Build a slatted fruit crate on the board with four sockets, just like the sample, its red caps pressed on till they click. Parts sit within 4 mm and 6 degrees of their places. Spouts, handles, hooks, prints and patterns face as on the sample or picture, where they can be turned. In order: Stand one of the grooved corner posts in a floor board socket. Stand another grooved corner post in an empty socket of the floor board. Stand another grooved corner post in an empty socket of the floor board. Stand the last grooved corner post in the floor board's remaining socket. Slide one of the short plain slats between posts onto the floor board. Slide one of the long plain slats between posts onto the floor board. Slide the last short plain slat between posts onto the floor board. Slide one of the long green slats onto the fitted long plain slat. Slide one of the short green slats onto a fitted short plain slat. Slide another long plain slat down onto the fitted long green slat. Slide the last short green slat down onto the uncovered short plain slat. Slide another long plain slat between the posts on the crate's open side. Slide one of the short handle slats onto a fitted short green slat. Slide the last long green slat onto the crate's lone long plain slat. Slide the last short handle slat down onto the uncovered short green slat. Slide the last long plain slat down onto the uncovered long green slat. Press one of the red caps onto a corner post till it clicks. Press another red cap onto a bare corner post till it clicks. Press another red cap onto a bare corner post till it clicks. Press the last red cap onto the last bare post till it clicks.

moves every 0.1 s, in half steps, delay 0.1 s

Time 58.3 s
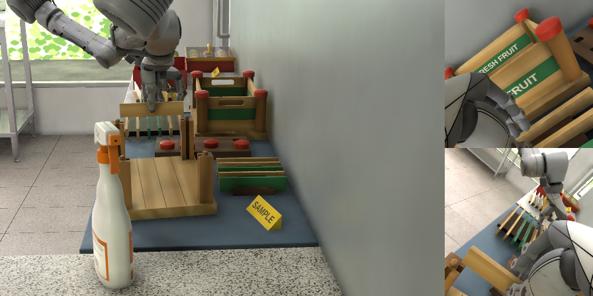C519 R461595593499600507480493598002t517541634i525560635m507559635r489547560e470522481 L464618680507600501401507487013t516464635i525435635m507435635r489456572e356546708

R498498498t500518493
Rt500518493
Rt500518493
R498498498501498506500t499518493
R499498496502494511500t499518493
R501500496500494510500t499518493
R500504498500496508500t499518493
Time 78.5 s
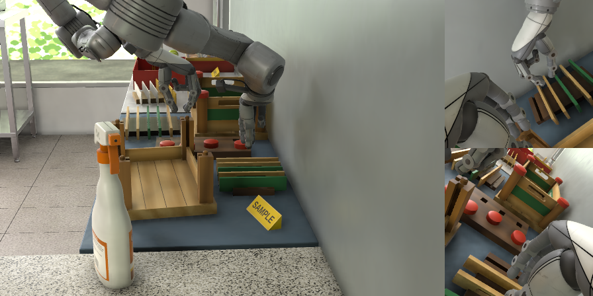C519 R519613583499600506496494600013t516536634i526565635m506565635r489544571e471530494 L478596597508600501402508484012t516464635i526435635m507435635r489456571e401564666

R498518528500496498500 L462516599500502498500e433486585
R497516512 L462516599502500496500e431480583
L460516599502500496500e431474579
R496502500 L460516599e427468576
L462516599500500498500e426464572
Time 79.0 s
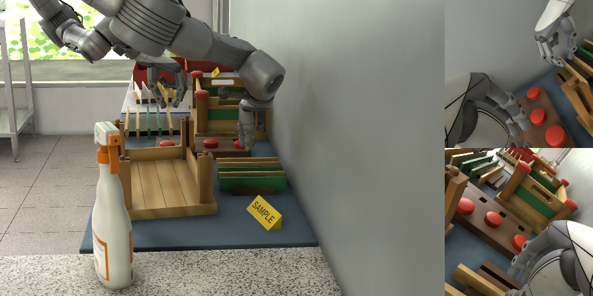C519 R519618590500600506493494600013t516536634i526565635m506565635r489544571e471533502 L467601626511599502402511486012t516464635i526435635m507435635r489456571e378558692

R498498500 L464516599500500496500e428460566
L462516599500500496500e429454562
L462516597500500496500e429452554
L462516597e430450548
L462516597502500496500e434450543
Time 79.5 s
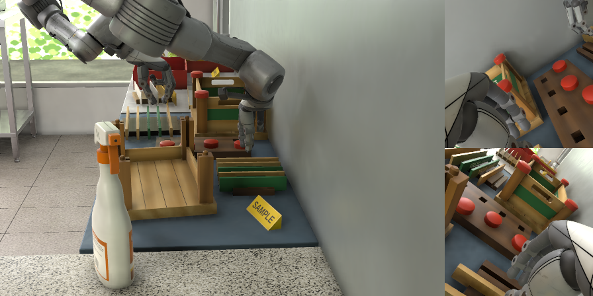C519 R519618591500600506493494600013t516536634i526565635m506565635r489544571e471533502 L458606652514599502402514486012t516464635i526435635m507435635r489456571e359546708

L462516597
L464520593500500496500
L469526578
L475534558500500498500
L487534531
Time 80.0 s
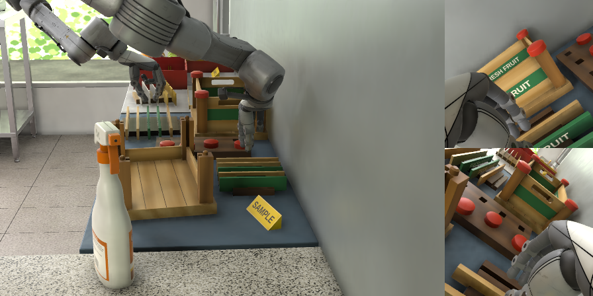C519 R519618591500600506493494600013t516536634i526565635m506565635r489544571e471533502 L449612676517599502402517486012t516464635i526435635m507435635r489456571e344537714

L495530512
hold
L498504498
hold
hold
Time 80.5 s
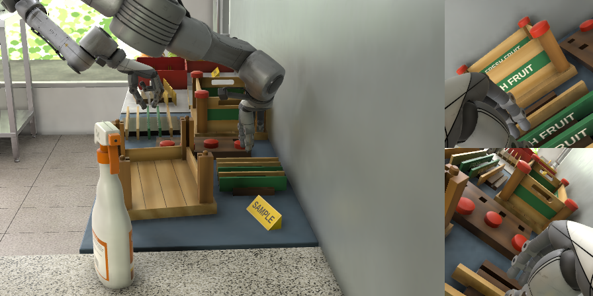C519 R519618591500600506493494600013t516536634i526565635m506565635r489544571e471533502 L448617679517599502402517486012t516464635i526435635m507435635r489456571e342539712

hold
hold
R498498496 L500498494
hold
R498498496
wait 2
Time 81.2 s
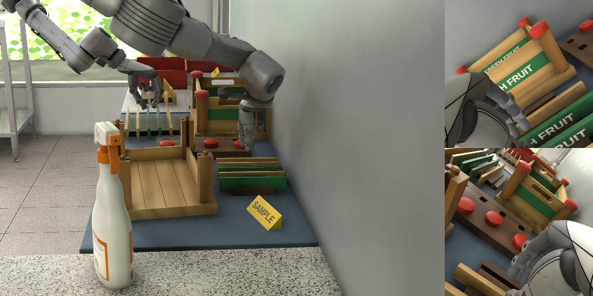C519 R519618590500600506493494600013t516536634i526565635m506565635r489544571e471533502 L448617678517599502402517486012t516464635i526435635m507435635r489456571e343539712

R498500498 L498498498
R498514500502500500500
R496530500502500502500
R496540500
R496538500
R498528498
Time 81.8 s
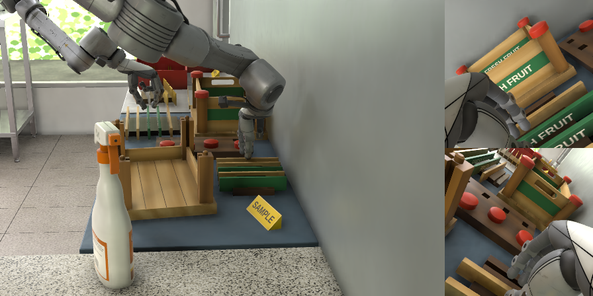C519 R519625591499600507493493599013t516536634i526565635m506565635r489544571e469538507 L448617678517599502402517486012t516464635i526435635m507435635r489456571e343539712

R498516498
R498508498
hold
R498500498
hold
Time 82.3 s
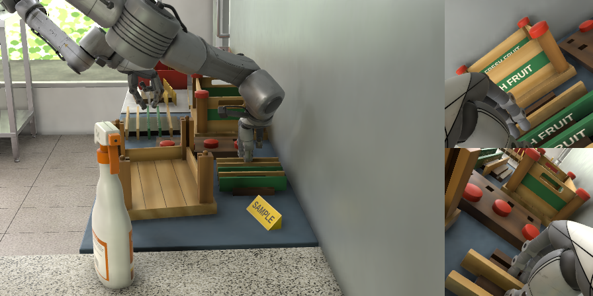C519 R519628591499600507493493600012t516536634i526565635m506565635r489544571e469539508 L448617678517599502402517486012t516464635i526435635m507435635r489456571e343539712

Rt500503500i500497500m500497500
R498500498t501504500i500495500m500495500
Rt501504500m500495500
Rt501504500i500495500m500495500
Rt500499500i500495500m500495500
Rt500504499i499499499m500498499
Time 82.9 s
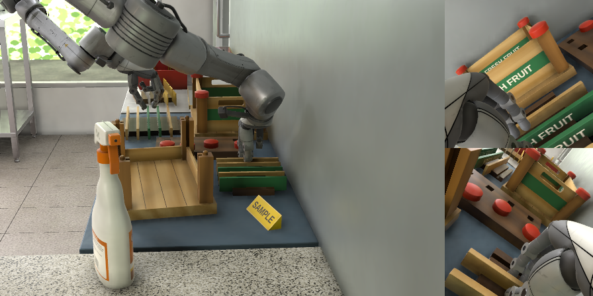C519 R519628590499600507493493600005t517539635i526560636m506560636r489544571e469539508 L448617678517599502402517486012t516464635i526435635m507435635r489456571e343539712

Rt501511496i498497498m500496497r500500498
Rt502519493i498494497m500494496r500500497
Rt502520493i498492497m500492496r500500497
Rt502518494r500500497
Rt501517494r500500497
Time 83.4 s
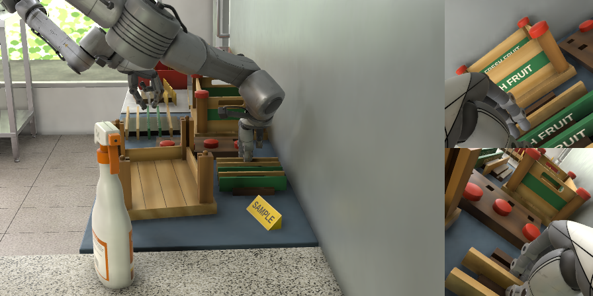C519 R519629591499600507493493599002t517541634i525560635m507559635r489544568e469539508 L448617678517599502402517486012t516464635i526435635m507435635r489456571e343539712

Rt501517494r500500497
R498492498t501517494r500501497
R498480498t501517494r500501497
R498468498t501517494r500501497
R498462498t501517494
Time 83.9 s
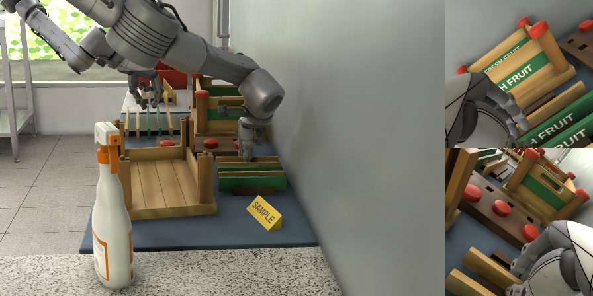C519 R519627591499600507493493599002t517541634i525560635m507559635r489544563e469539507 L448617678517599502402517486012t516464635i526435635m507435635r489456571e343539712

R491460487502498500500t501517494r500501498
R478458470t501517494
R464456449500498500500t501517494r500502499e498472426
R451456432500496500500t501517494e491466411
R444460421500494500500t501517494e482468406
